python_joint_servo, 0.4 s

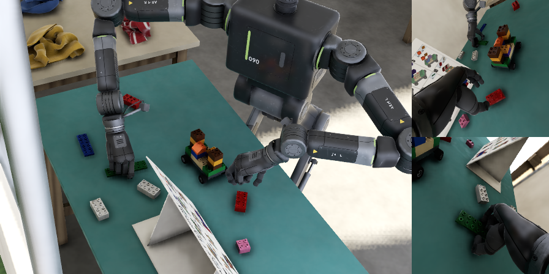R joints 90 60 -119 100 98 -22 -24, 460 -248 -4, 0 0 -100, 60 80 0, 23, tips 16 21 107, 16 73 108, 6 43 75, -10 41 66, -21 39 59. L joints 77 57 -87 126 74 -50 4, 371 112 103, 0 0 -100, -40 91 0, 45, tips 15 -17 124, 24 -77 126, 6 -76 126, -10 -40 66, -22 -40 59. Torso joints 259. Base. Camera 1445 510 1341, -65 -33 -69, -52 85 8
right.servo_j([1.567, 1.052, -2.079, 1.742, 1.707, -0.389, -0.416])
right.gripper.move(0.023)
right.move_thumb(0.016, 0.021, 0.107)
right.move_index(0.016, 0.073, 0.108)
right.move_middle(0.006, 0.043, 0.075)
right.move_ring(-0.010, 0.041, 0.066)
right.move_little(-0.021, 0.039, 0.059)
left.servo_j([1.349, 0.999, -1.516, 2.201, 1.292, -0.865, 0.065])
left.gripper.move(0.045)
left.move_thumb(0.015, -0.017, 0.124)
left.move_index(0.024, -0.077, 0.126)
left.move_middle(0.006, -0.076, 0.126)
left.move_ring(-0.010, -0.040, 0.066)
left.move_little(-0.022, -0.040, 0.059)
torso.move(0.259)
base.move(0.000, 0.000, 0.000)

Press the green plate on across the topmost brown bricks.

right.servo_j([1.565, 1.052, -2.081, 1.740, 1.707, -0.391, -0.417])
right.gripper.move(0.016)
right.move_thumb(0.017, 0.025, 0.107)
right.move_index(0.017, 0.065, 0.108)
right.move_middle(0.006, 0.043, 0.074)
left.move_thumb(0.015, -0.017, 0.125)
left.move_middle(0.006, -0.077, 0.126)
left.move_ring(-0.010, -0.040, 0.065)
left.move_little(-0.021, -0.039, 0.059)
